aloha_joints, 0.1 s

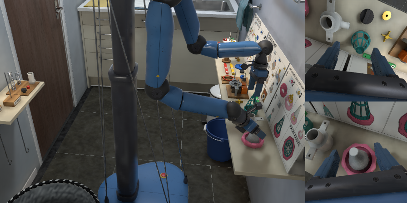R joints -5 -10 88 33 -40 134, 497 -101 868, 62 40 -68, 54 -84 0, 80. L joints -6 15 84 6 -101 18, 517 142 936, -5 -11 -99, -18 98 -10, 72. Torso joints 819. Base. Camera 147 -1222 1689, -9 84 -53, 99 12 2
[-0.113, 0.265, 1.474, 0.112, -1.771, 0.314, 0.77, -0.091, -0.166, 1.540, 0.568, -0.690, 2.344, 0.85, 0.819, 0.000, 0.000, 0.000]

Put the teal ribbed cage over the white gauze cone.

[-0.139, 0.266, 1.484, 0.002, -1.751, 0.137, 0.77, -0.026, -0.178, 1.465, 0.879, -0.635, 2.001, 0.85, 0.818, 0.000, 0.000, 0.000]
